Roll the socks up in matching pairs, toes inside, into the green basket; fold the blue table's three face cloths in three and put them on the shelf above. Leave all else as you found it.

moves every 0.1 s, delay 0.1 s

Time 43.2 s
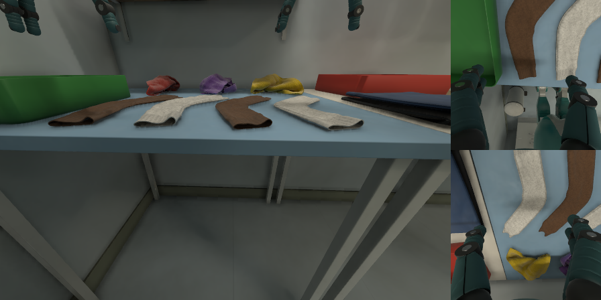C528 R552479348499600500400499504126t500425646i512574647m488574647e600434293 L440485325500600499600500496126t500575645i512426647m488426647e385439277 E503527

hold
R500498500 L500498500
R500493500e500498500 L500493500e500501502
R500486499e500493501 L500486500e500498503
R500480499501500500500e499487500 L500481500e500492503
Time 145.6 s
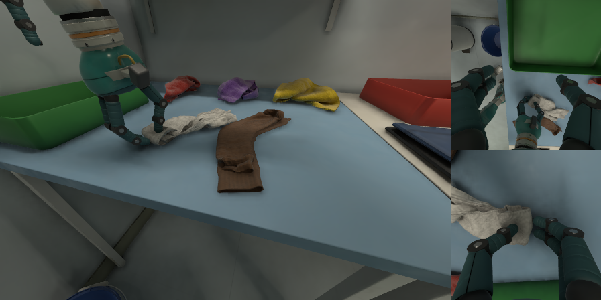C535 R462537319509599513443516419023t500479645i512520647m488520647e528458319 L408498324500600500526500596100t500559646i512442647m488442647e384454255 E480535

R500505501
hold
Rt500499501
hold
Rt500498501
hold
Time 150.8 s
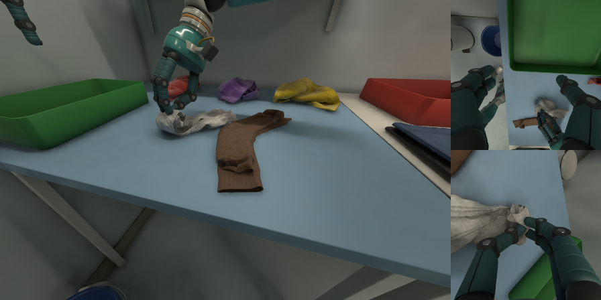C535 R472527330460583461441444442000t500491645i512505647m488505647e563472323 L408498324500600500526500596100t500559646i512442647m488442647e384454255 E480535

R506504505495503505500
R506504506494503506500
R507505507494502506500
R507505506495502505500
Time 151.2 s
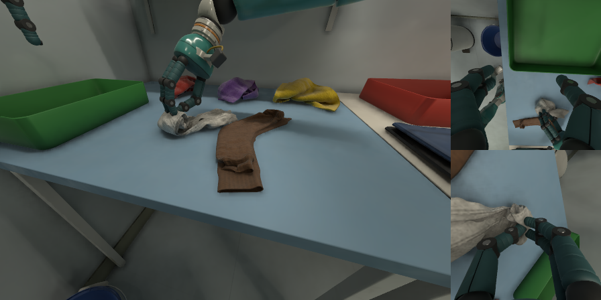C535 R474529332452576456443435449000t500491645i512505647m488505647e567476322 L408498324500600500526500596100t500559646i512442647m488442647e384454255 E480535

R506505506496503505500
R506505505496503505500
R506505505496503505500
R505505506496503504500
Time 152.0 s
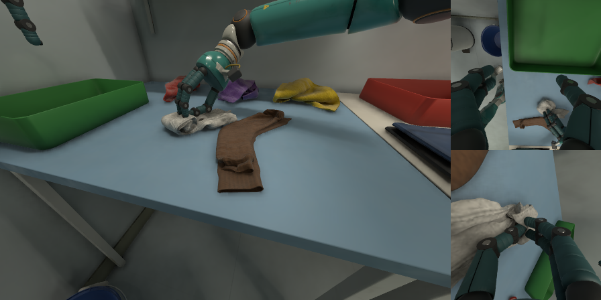C535 R479533337440564453449424460000t500491645i512505647m488505647e573483320 L408498324500600500526500596100t500559646i512442647m488442647e384454255 E480535

R505504505498502502500
R503503503
R502502502
hold
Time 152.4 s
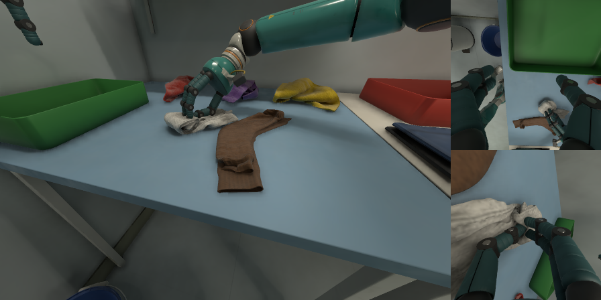C535 R480534338437562453450421463000t500491645i512505647m488505647e574485319 L408498324500600500526500597100t500559646i512442647m488442647e384454255 E480535

hold
hold
R499498500t500505498i500496498m500495498
R498497500t500498499i500504499m500503499
R498496499501500499500t500490500i500513500m500512499
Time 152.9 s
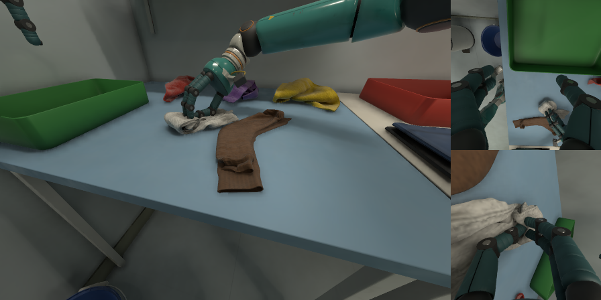C535 R480534339437562453450421463000t500491645i512505647m488505647e574485319 L408498324500600500526500596100t500559646i512442647m488442647e384454255 E480535

R498496499501500498500t500487500i500515500m500515499
R498496499502500498500i500512500m500513500
R498497499502500498500m500507500
R498496499502500497500
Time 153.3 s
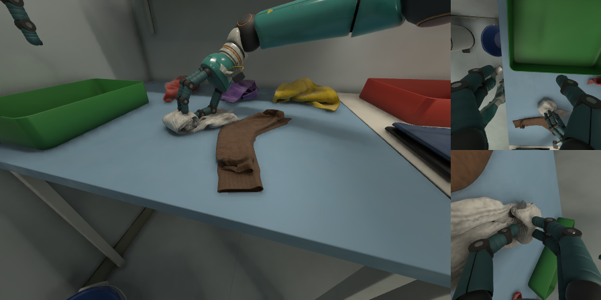C535 R479532338439565454448424461024t500479645i512519647m488520646e573482320 L408498324500600500526500596100t500559646i512442647m488442647e384454255 E480535

R498496499503500496500
R499496499504500494500
R500496500505500493500
R500495501507500492500
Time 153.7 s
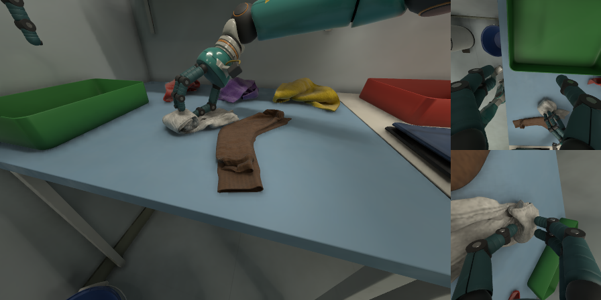C535 R479531338444571458443430458026t500478645i512521646m488521646e573478321 L408498324500600500526500596100t500559646i512442647m488442647e384454255 E480535

R500496501508500490500
R499495500508500490500
R497495499508500490500
R497494498508500489500
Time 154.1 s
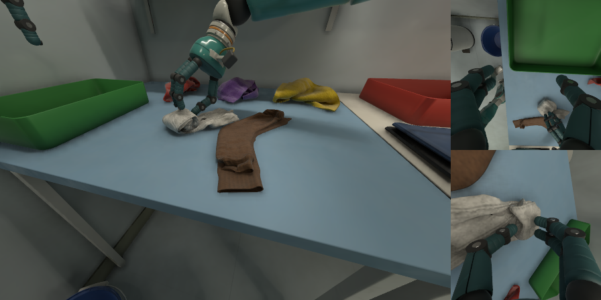C535 R479529338453581465435442451026t500478645i512521646m488521646e571473322 L408498324500600500526500596100t500559646i512442647m488442647e384454255 E480535

R496493496509500488500e487477503
R495493496509500488500
R494493495509500487500
R494496494510500487500
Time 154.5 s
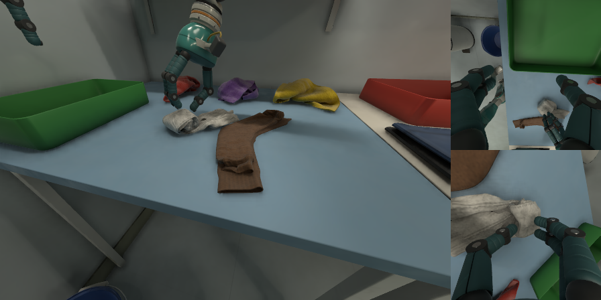C536 R476531337469592476427461444026t500478645i512521646m488521646e564468325 L406502323500600500525500597100t500559646i512442647m488442647e383458254 E480535

R494496495510500487500
R493498494510500487500
R491499492510500486500
R490500491511500486500
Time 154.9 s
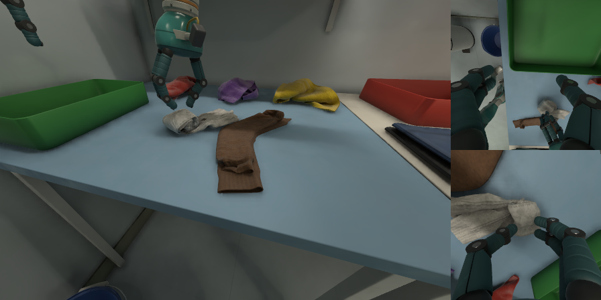C536 R473530335490599492421487440026t500478645i512521646m488521646e550460325 L406503323500600500525500597100t500559646i512442647m488442647e383458254 E480535

R491500491510500487500
R495500494506500492500
hold
hold
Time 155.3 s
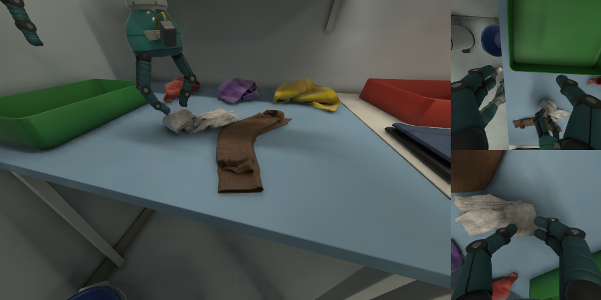C536 R471530332505600504421506440026t500478645i512521646m488521646e541458323 L406503323500600500525500597100t500559646i512442647m488442647e383458254 E480535

R499502500501499499500
R497504498503499497500
R496507496504498495500
R496509496505497494500
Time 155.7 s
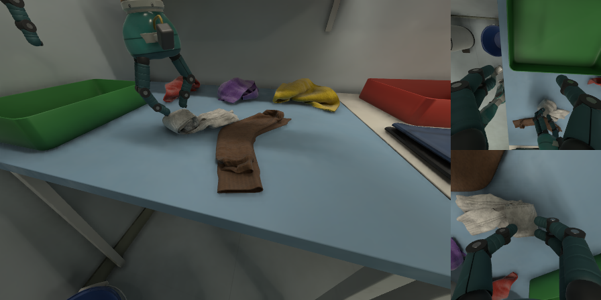C536 R470532332509599507422511439026t500478645i512521646m488521646e537458323 L406503323500600500525500597100t500559646i512442647m488442647e383458254 E480535

R497509497505498494500
R497509497504498495500
R498511497502498497500
R499511498501499498500
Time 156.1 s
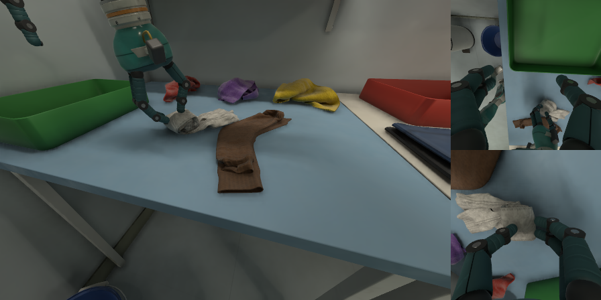C536 R469535330516598513425520437026t500478645i512521646m488521646e532459321 L406503323500600500525500597100t500559646i512442647m488442647e383458254 E480535

R500511499
R500511500
R500510500
R500509500
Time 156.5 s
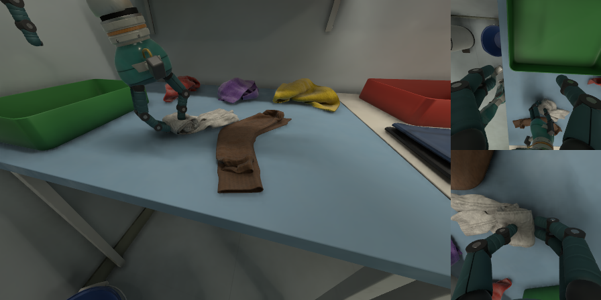C536 R469540330518597514426523437026t500478645i512521646m488521646e530461321 L406503323500600500525500597100t500559646i512442647m488442647e383458254 E480535

R500507500
R500505500t500501500
hold
R501503500
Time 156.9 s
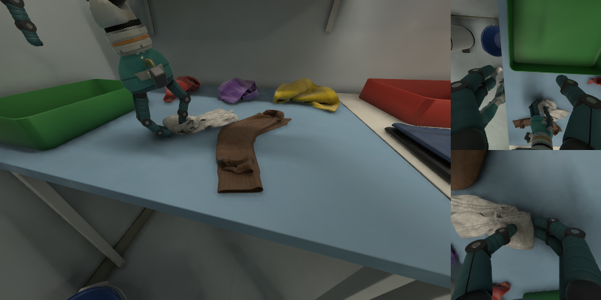C536 R469542330518597514426523437027t500477645i512521646m488521646e530463321 L406503323500600500525500597100t500559646i512442647m488442647e383458254 E480535

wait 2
Rt500502500
hold
Ri500499500
R501502500500500500500t500505500i500495500m500495500
R502502501
R503502502500500500500t500502500i500495500
R503502502500500499500t500499500i500495500m500495500
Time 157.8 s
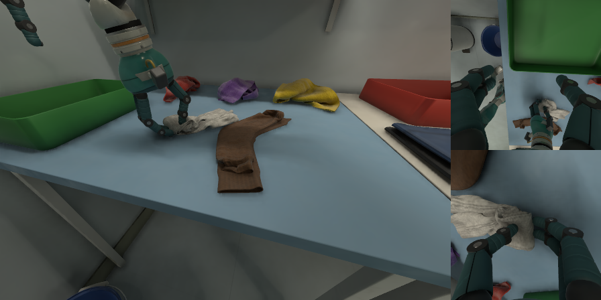C536 R470542331518597515426523437020t500480645i512517647m488517646e530463321 L406503323500600500525500597100t500559646i512442647m488442647e383458254 E480535

R503502502t500498500i500495500m500495500
R503502503500500500500i500495500m500495500
R504501503i500495500m500495500
R504501503499500501500i500495500m500495500
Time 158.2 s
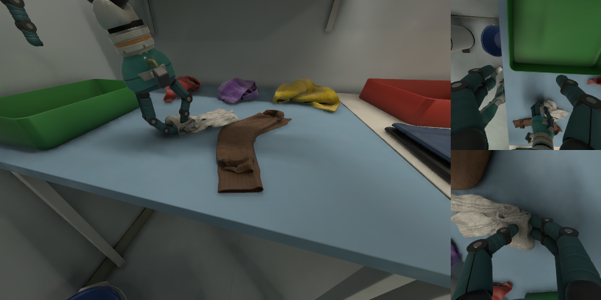C536 R470542331519597516426524437016t500479645i512512647m488513647e530463321 L406503323500600500525500597100t500559646i512442647m488442647e383458254 E480535

R503500502498500503500i500495500m500495500
R503500502496500504500i500495500m500495500
R502500502495500505500i500494500m500495500
R502500502495500506500i500494500m500494500
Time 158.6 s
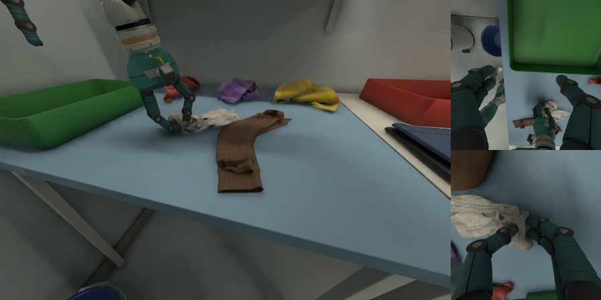C536 R472542332514598512425519436011t500479645i512507647m488507647e535463322 L406503323500600500525500597100t500559646i512442647m488442647e383458254 E480535

R502501501496500504500i500494500m500494500
R501501500498500502500t500501500i500498499m500498499
Rt500505499i500496497m500496497
Rt500507498i500495497m500495497
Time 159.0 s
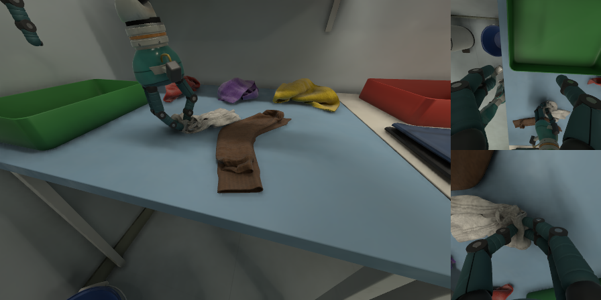C536 R472542332510599508424513436007t500479645i512502647m488503647e537463323 L406503323500600500525500597100t500559646i512442647m488442647e383458254 E480535

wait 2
Rt500506499
hold
R500500500499500501500
R500497500497500503500
R501494501495500505500
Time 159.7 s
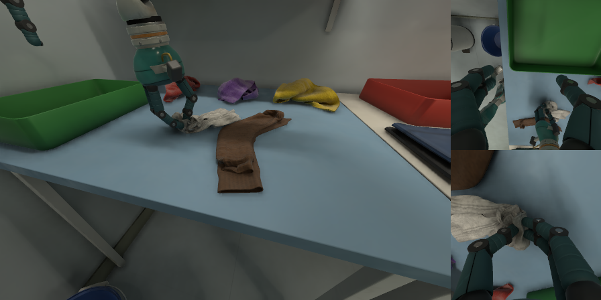C536 R472541332509599507424511436004t500481645i512501646m488502646e538463323 L406503323500600500525500597100t500559646i512442647m488442647e383458254 E480535

R502491502494501507500
R503490502493501508500i500495498
R504490502493500509500
R504490503492500509500
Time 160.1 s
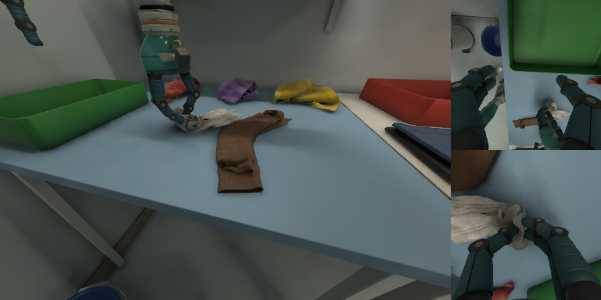C536 R472537333498600498423497436003t500481645i512502646m488502646e544463324 L406503323500600500525500597100t500559646i512442647m488442647e383458254 E480535

R505490504492501510500
R506492505492501510500
R506493506492501510500
R507494507491501510500
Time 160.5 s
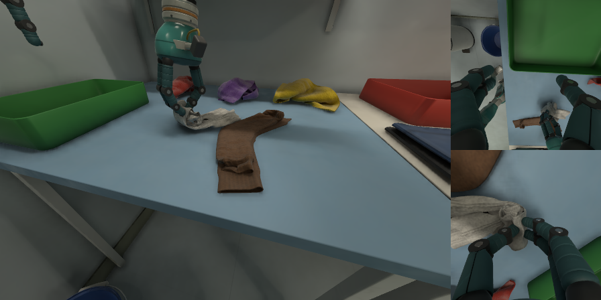C536 R474533335481597485425476438003t500481645i512501647m488502646e557465325 L406502323500600500525500597100t500559646i512442647m488442647e383458254 E480535

R508495507491501510500
R509496506491501511500
R509497506491501511500
R509498507491500511500
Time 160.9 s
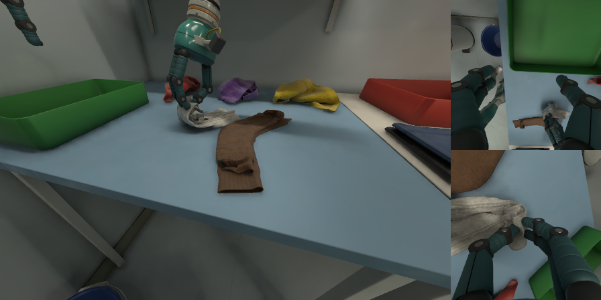C536 R478531337466590473429457444003t500482645i512501647m488502646e566470325 L407503323500600500525500597100t500559646i512442647m488442647e383458254 E480535

R509499508491500511500
R509502508492501510500m500495498
R509504507493501509500
R508505506494501508500
